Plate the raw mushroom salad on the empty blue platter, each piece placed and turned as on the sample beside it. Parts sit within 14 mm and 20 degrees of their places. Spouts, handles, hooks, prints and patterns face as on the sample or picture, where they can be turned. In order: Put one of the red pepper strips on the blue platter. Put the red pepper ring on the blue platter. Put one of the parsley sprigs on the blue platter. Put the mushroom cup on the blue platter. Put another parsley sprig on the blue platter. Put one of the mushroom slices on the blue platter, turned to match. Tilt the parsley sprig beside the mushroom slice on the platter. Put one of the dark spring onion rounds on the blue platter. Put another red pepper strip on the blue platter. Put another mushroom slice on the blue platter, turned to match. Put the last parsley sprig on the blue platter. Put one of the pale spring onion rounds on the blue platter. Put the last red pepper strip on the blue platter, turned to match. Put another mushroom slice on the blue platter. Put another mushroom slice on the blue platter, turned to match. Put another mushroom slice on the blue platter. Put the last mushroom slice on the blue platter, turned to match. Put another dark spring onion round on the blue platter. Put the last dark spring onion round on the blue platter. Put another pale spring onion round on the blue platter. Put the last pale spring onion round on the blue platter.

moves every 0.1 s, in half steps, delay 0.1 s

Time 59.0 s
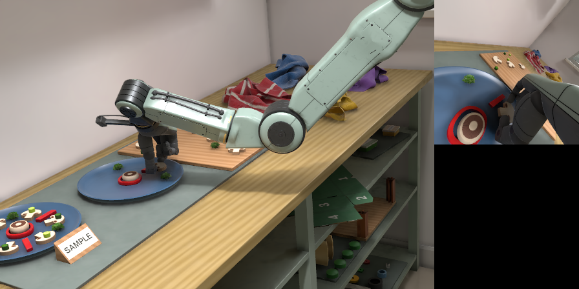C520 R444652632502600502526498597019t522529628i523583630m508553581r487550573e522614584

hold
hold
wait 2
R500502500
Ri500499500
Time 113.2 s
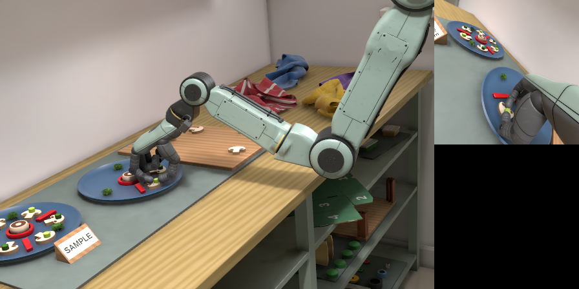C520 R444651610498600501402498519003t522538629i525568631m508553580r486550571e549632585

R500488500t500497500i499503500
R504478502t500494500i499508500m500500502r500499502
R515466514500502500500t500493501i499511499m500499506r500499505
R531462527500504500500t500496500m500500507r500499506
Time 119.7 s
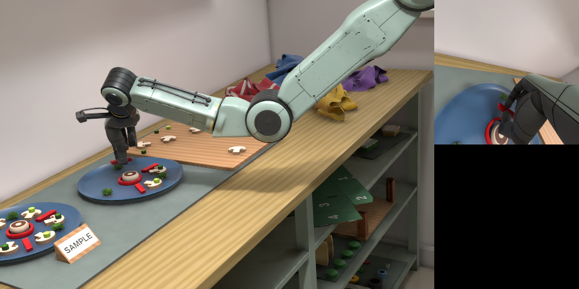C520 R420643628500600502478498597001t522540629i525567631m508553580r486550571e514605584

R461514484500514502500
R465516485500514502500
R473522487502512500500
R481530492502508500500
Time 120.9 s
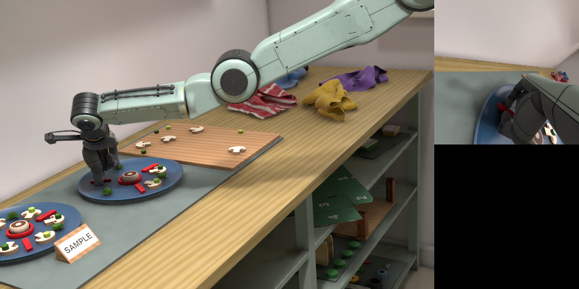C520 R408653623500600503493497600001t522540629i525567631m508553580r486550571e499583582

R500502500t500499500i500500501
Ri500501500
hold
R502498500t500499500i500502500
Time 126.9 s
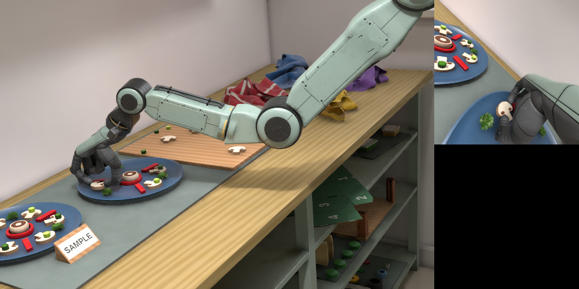C520 R409652615499600501407498536019t523530629i523582630m508553582r486550572e521613588

hold
hold
R500502500
R500502500t500501500i500499500
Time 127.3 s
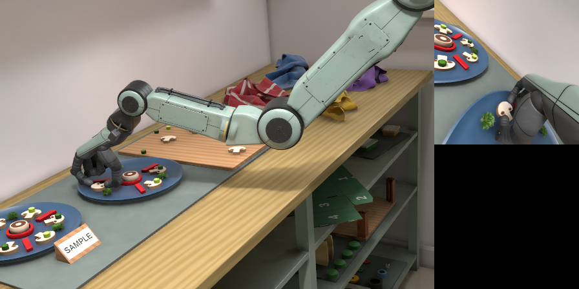C520 R408653614498600501407498536019t523530629i523582630m508553582r486550572e522613588

Rt500499500i500501500
hold
R500498500t500499500i500501500
R500494500t500499500i500501500
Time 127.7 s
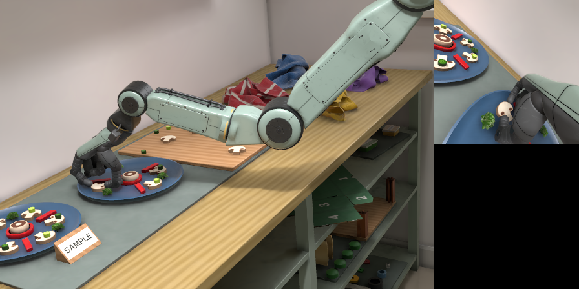C520 R408653614498600501407498536020t523529629i523583630m508553582r486550572e522613588

R500486500t500497500i500503500
R504478502500502500500t499494500i499506500m500500502r500500502
R517468508500504500500m500500505r500499504
R535462515500506500500m500500506r500499505
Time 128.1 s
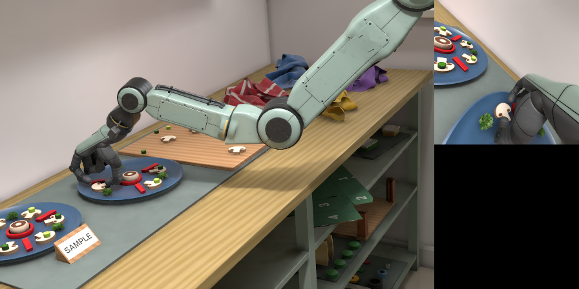C520 R409650615498600501407497537025t522525629i523587630m508553582r486550573e522613588

R560468528500510500500m500500505r500499504
R583482538500512498500r500500503
R594494543500512498500
R598500544500512498500
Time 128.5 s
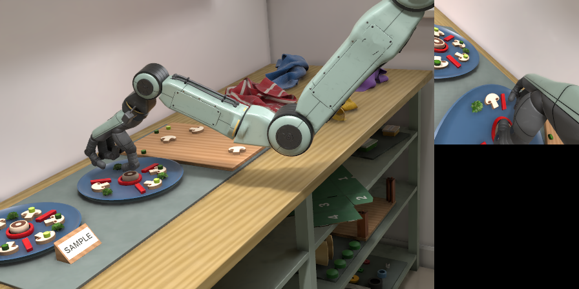C520 R421644620497600501410497543030t522522629i522590630m508553589r486548579e529619589

R600502544498512498500m500500501
R598502544498512498500
R598502546500512498500
R600502546500512498500
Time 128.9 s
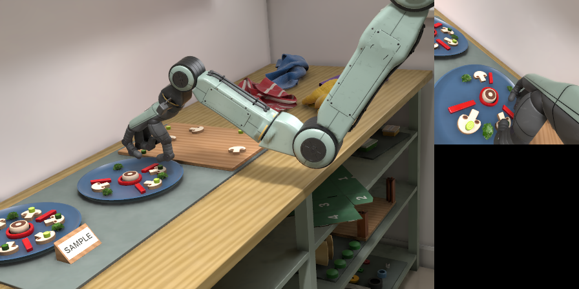C520 R443644630497600501414497551030t522522629i522590630m508553589r486549579e543628590

R600502544500512498500
R598502544500512498500
R598502546500512496500
R598502546500512496500
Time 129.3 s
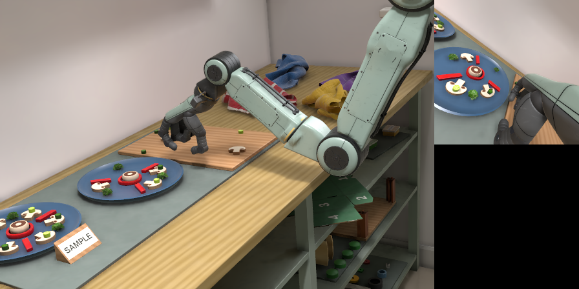C520 R467644640497600501420497560030t522522629i522590630m508553590r486549579e559635590

R598504544500512498500
R594506541500512498500
R579514536500512498500
R560522528500512498500
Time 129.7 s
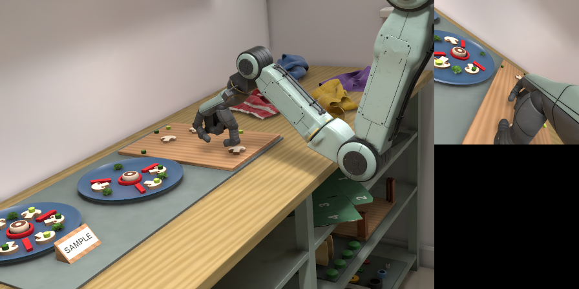C520 R486644648498600502425497566030t522522629i522590630m508553590r486549579e568638589

R534526517
R515522508
R506514503
hold
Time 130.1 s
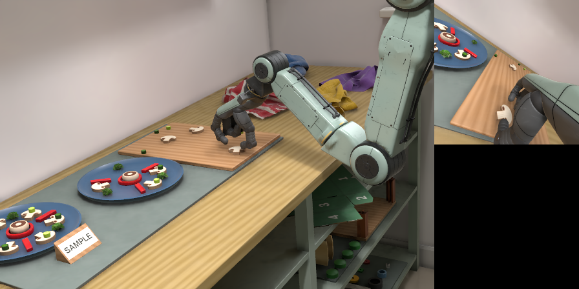C520 R494649653498600502428498570030t522522629i522590630m508553590r486549579e574640586

hold
hold
R500510500t500503500i500496500
R500520500t501507500i501493500
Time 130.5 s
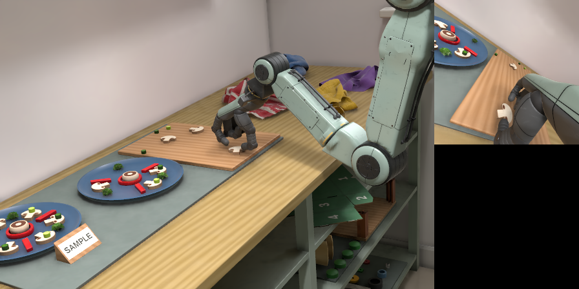C520 R495650653498600502428498570029t522522629i522589630m508553590r486549579e574640586

R500518500t501510500i501490500
R498510500t500511500i500495500
Rt500503500i500500499
R500504500t500498499i500498499m500500498r500500499
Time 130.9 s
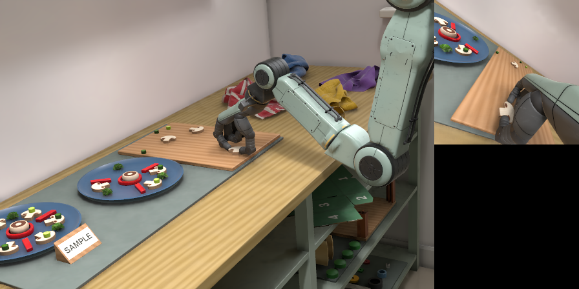C520 R495653653498600502428498570019t522530630i523583631m508553590r486549579e576640585

Rm500499496r500500496
Rt501499499i501495499
Rm500500496r500500496
R500500498
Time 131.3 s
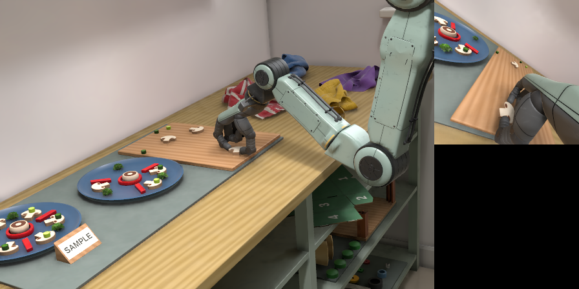C520 R495653653499600502428498570020t522528628i523581630m508552586r486549576e576640585

R500492500t500501500i500498500m500500497r500501498
R498482500
R490468497500498500500
R477458494500492500500
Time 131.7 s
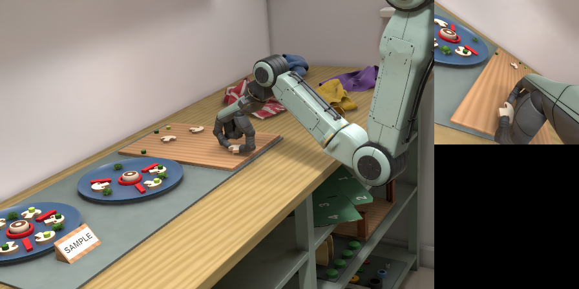C520 R494650653499600502428498570019t523528629i523581630m508552582r486550573e575640585

R451460487500480500500t499502499m500501499r500500499
R427470483498470500500
R412484479498466500500
R404494477500464500500
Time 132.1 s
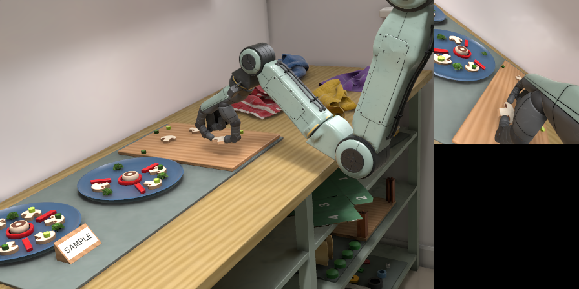C520 R482643650499600501417498556019t522529629i523582631m508553581r486550572e566637591

R402500476500464502500
R402500476500466502500
R404500477500466502500
R402500476500466502500
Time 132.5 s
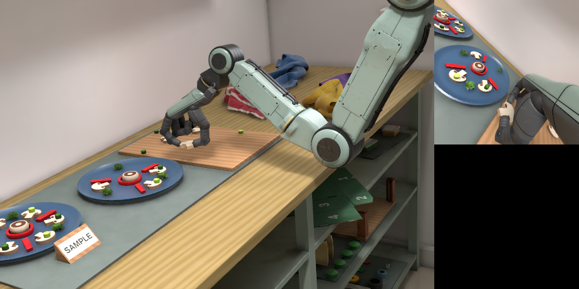C520 R460643644499600501405499532019t522529629i523582631m508553581r486550572e554631597

R402500476500464502500
R402500476500464502500
R402500476500466504500
R404500477500466504500
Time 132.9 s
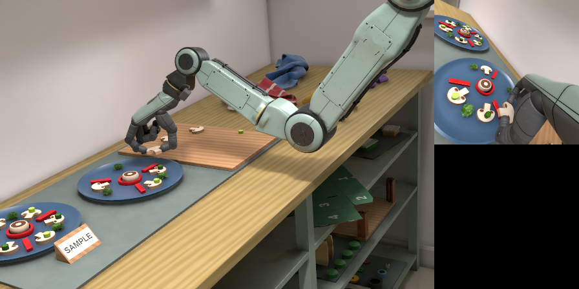C520 R439643639499600500400499506019t522529629i523582631m508553581r486550572e539622602

R410500477500468502500
R416500480500470502500
R425504483500472504500
R439510486500476504500
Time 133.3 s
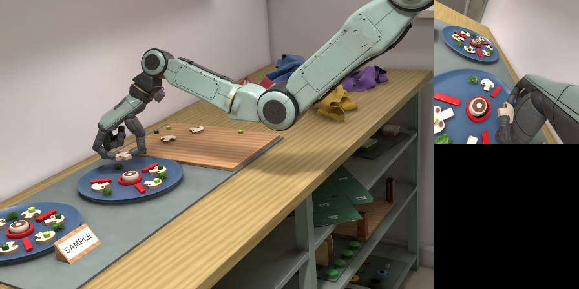C520 R419643634499600499402499481019t522529629i523582631m508553581r486550572e524609606

R449516489500478502500
R461524492500482502500
R478538496502488502500
R492542499502492502500
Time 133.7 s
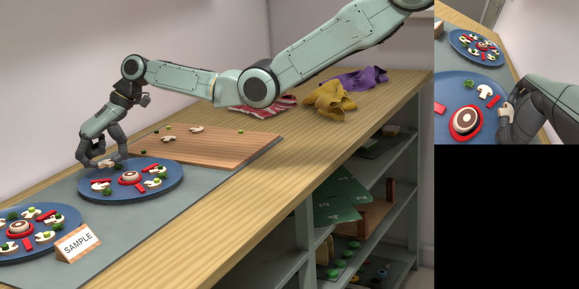C520 R409647632499600499406498466019t522529629i523582631m508553581r486550572e514595609

R500532500
R502518502
hold
R500502500
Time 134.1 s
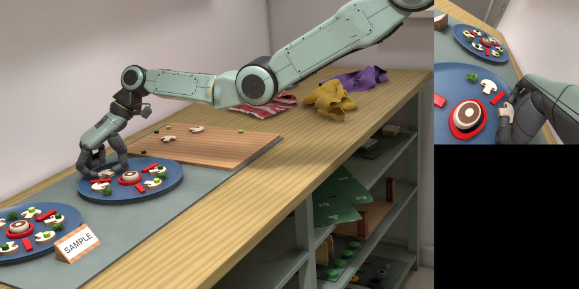C520 R409653632498600500407498464019t522529629i523582631m508553581r486550572e513594610

hold
hold
Rt500501500
R500502500t499500500i500499500
Rt500499500i500501500
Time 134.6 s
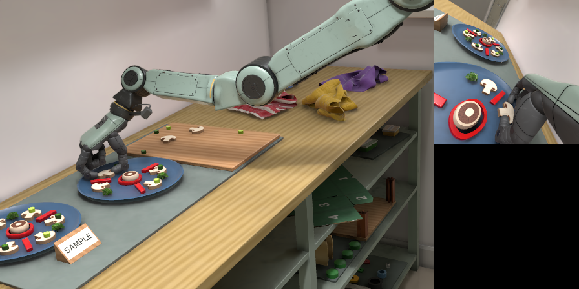C520 R409653632498600500407498464019t522529629i523582631m508553581r486550572e513594610

hold
R500496500t500498500i500501500
R500494500i500502500
R500488500t500495500i499505500
